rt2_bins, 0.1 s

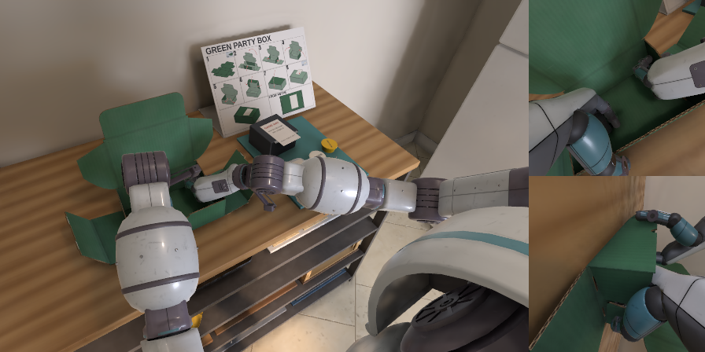R 714 108 892, 83 -12 -54, 11 99 -6, 0, tips 18 48 152, 30 65 154, 6 65 154. L 612 269 895, -33 -2 -94, -94 0 33, 56, tips 22 -20 153, 30 -97 154, 6 -96 154. Base. Camera 64 425 1650, 54 -46 -71, -57 -82 9

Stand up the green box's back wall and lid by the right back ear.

0 128 128 127 128 127 128 255 128 128 128 128 128 128 128 128 128 128 128 128 128 128 128 113 128 128 128 128 128 128 128 128 128 128 128 128
